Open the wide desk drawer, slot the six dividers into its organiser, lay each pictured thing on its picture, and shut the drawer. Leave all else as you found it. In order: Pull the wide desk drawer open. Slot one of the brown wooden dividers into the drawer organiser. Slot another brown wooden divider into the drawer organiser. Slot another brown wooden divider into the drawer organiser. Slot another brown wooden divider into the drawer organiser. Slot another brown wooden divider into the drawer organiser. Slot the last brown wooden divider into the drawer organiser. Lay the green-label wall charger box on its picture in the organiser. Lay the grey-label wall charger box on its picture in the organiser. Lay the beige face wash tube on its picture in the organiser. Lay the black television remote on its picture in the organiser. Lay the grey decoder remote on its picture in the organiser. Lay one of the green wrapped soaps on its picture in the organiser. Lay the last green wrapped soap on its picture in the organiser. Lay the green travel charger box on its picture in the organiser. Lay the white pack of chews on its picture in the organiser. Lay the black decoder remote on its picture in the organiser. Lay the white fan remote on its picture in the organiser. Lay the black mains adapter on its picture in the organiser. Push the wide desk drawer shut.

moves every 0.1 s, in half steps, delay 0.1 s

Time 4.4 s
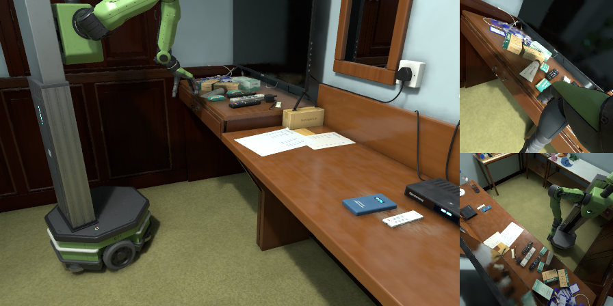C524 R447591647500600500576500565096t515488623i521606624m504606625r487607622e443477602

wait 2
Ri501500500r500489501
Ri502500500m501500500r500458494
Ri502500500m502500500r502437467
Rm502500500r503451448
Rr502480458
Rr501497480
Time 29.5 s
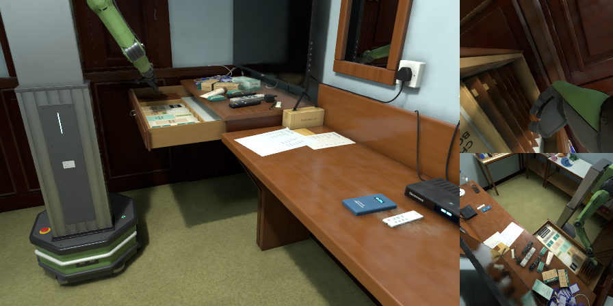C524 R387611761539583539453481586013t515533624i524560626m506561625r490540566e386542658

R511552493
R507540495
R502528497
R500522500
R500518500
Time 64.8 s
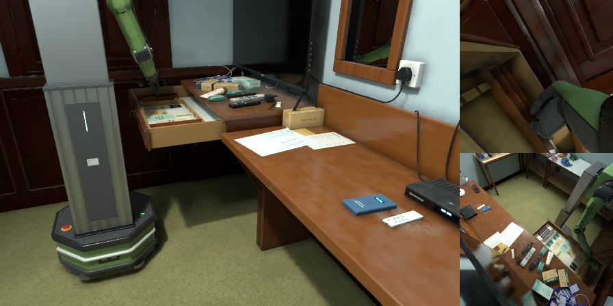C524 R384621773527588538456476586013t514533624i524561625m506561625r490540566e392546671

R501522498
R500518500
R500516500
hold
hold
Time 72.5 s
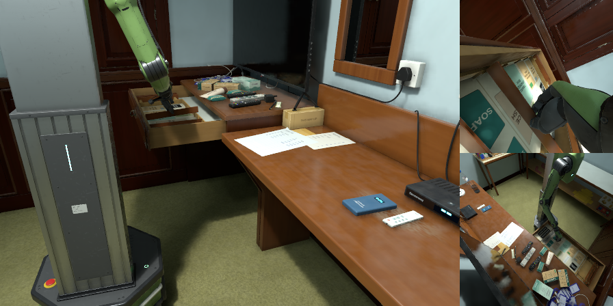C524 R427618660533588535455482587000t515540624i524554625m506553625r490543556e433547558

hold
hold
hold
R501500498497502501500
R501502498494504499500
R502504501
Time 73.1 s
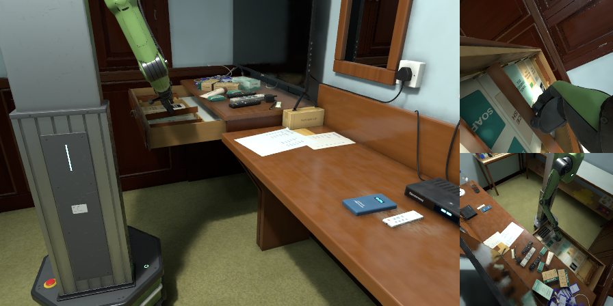C524 R427618660533588533456483588000t514540624i523554625m506553625r490543556e433547558

R500508500497502498500
R500510500
R498510499
R497512501500500500500
R497512501
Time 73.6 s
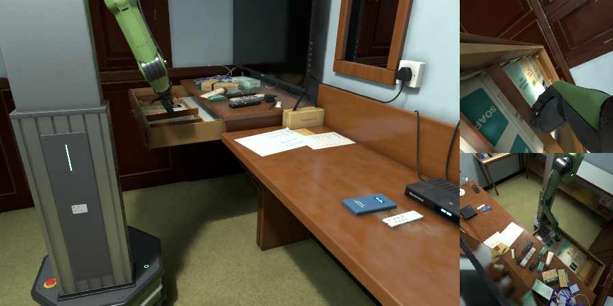C524 R427620660534589531456486589000t514540624i523554625m506553625r490543556e432547559

R498512499
R498510499
R498510499
R498512499
R498512499
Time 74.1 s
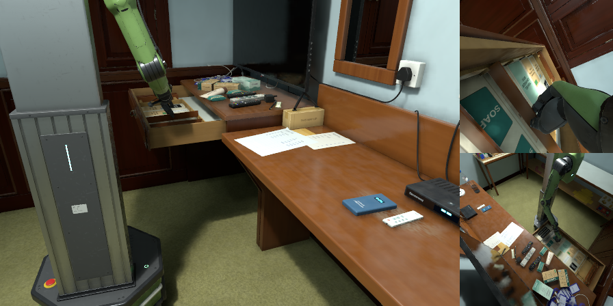C524 R427623660534589531456486589000t514540624i523554625m506553625r490543556e430547561

R498512499500500500500
R498512499
R500512500
R500510500
R502512501
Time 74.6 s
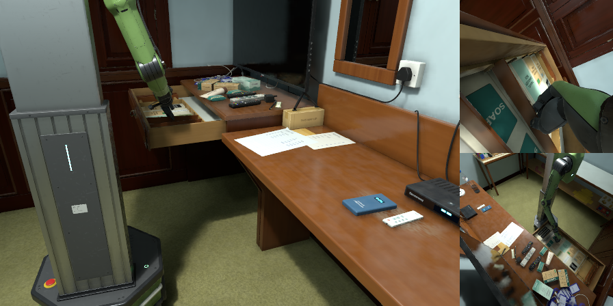C524 R427626660534589531456486589000t514540624i523554625m506554625r490543556e429548562

R502510501
R500506500
hold
R500504500
hold
hold
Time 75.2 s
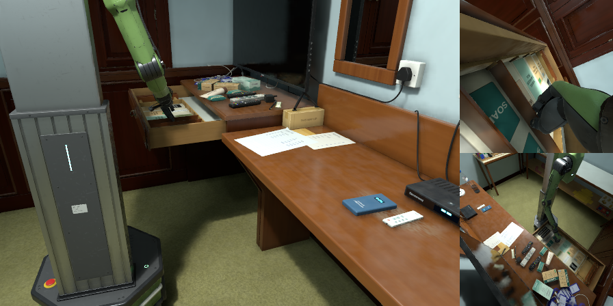C524 R427628660534589531456486589000t514540624i523554625m506553625r490543556e428548564

R500500500
Rt502516494
hold
hold
R500500500
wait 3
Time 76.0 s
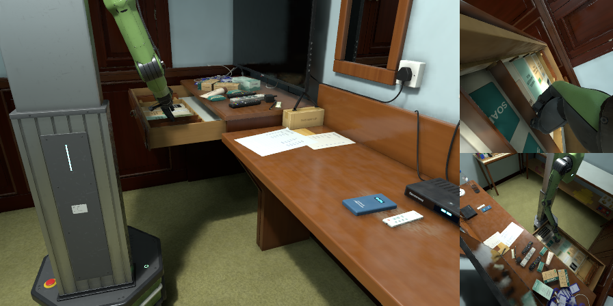C524 R427628660534589531456486589000t514539624i524554625m506554625r490543556e428548563

Rt502512496i499494498m500494498
Rt501504499i500498499m500498499
Rt500499500i500501500m500501500
Rt500498500i500502500m500502500
Rt500497500i500503500m500503500
Rt500496500i500504500m500504500
Ri500504500m500505500r500498504
Rr500497506
Rt501499500i500502500r500498507
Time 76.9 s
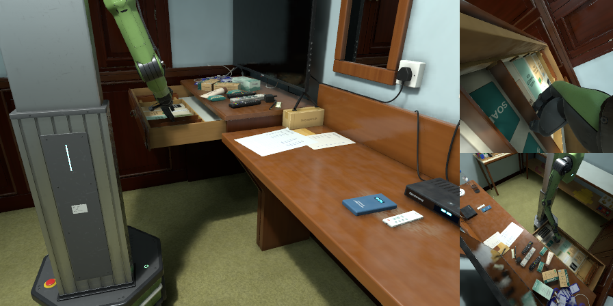C524 R427628660534589531456486589010t514534624i524559625m506559625r490542557e428548563

Rt501499500r500500506
R500496500r500500504
R500484500
R500468500r500500501
R500448500
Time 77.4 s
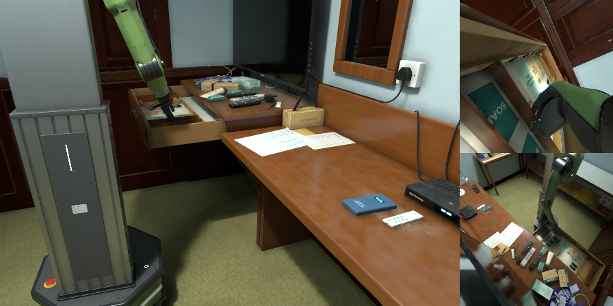C524 R427626660534589531456486589013t515533624i524561625m506561625r490540565e429548562

R503436502500502500500
R510432518505506503500
R519436532509510508500
R522454538510510511500
R519474534508510510500
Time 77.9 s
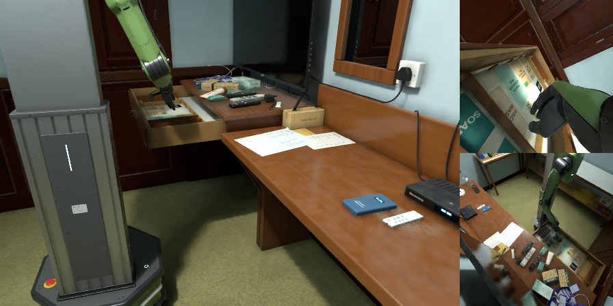C524 R429611663533589532460482590013t515533624i524561625m506561625r490540566e435546559

R513490521
hold
R502500501502500501500
hold
hold
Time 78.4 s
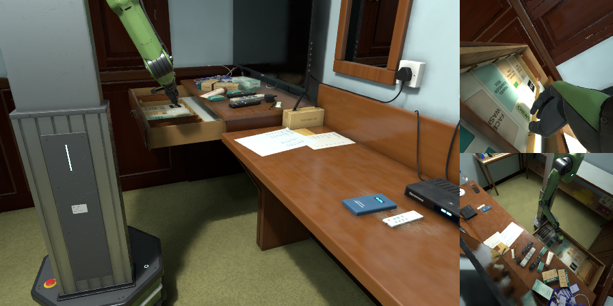C524 R431608668530589535465476591013t515533624i524561625m506561625r490540566e437545562

hold
B505500501
B513500502
B523500503
B532500504
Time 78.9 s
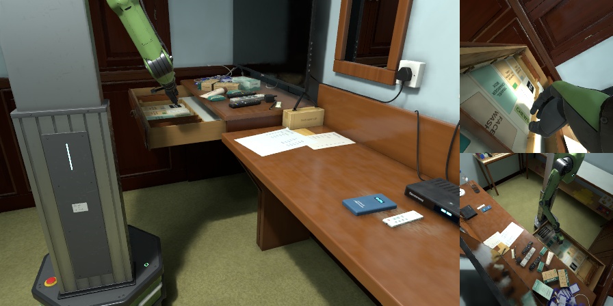C524 R430607671530589535465476590013t515533624i524561625m506561625r490540566e437544564

R498502503 B541500506
B549500507
B556501508
B562501509
B566501508
